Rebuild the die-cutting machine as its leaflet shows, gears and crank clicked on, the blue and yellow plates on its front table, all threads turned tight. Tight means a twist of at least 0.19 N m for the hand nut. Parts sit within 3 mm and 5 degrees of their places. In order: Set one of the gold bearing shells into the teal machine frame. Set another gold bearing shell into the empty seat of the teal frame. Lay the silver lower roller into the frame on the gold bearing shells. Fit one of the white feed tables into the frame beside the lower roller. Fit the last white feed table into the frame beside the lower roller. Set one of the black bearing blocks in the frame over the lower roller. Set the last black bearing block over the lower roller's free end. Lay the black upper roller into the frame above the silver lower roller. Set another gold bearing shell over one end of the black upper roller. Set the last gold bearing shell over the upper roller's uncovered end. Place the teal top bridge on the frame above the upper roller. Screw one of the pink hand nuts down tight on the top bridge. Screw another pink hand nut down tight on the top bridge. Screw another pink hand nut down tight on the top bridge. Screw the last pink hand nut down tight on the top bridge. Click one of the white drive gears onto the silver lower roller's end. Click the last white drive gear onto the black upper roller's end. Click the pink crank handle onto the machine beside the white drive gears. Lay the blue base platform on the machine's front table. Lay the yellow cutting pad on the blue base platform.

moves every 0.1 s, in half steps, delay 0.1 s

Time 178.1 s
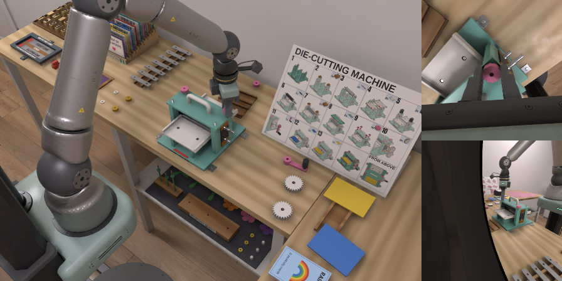C548 R507711470500600500501500400025e445596435

R503500499500610500500
R503500499500610500500
R501500498500610500500
R501500498500608500500
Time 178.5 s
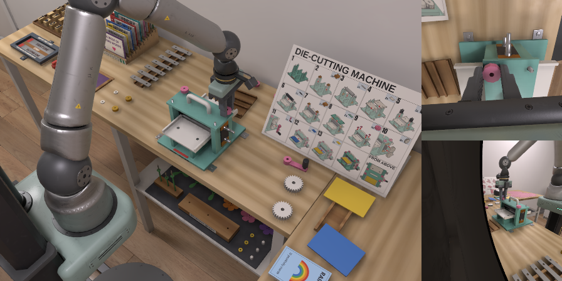C548 R507711470500600500426500433025e440598441

R501500498500608500500
R501500498498610499500
R501500498498610499500
R501500498500608500500
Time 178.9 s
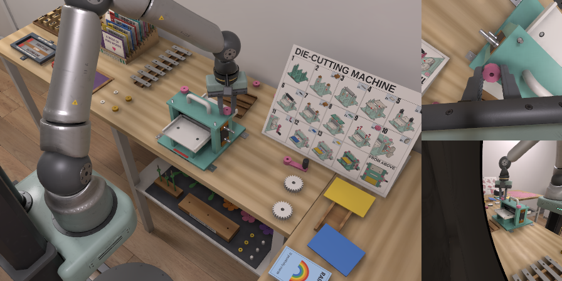C548 R507711470500600500401500510025e436601448

R501500498500608500500e473524538
R501500498498610499500
R501500498498608499500
R501500498500598500500
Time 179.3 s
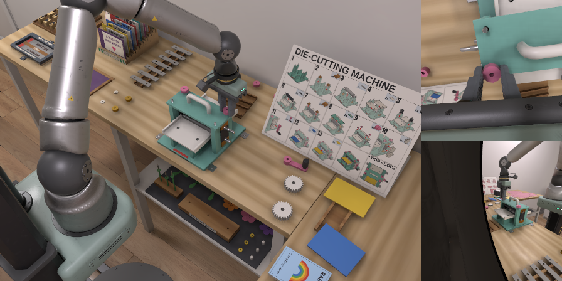C548 R507711470500600500441499581025e430606456

R501500498498558499500
hold
R500500500500502500500
hold
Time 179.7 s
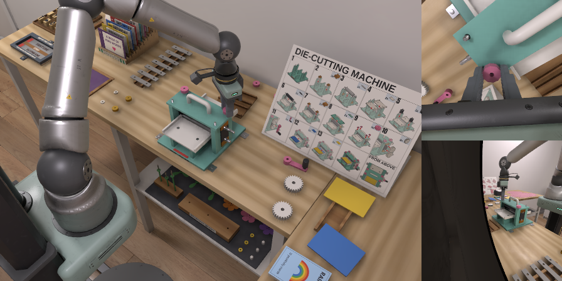C548 R507711470500600500463500593025e429608458

R500500500500488500510
R500500500500444500509
R500500500500402500500
R499500497500386500500
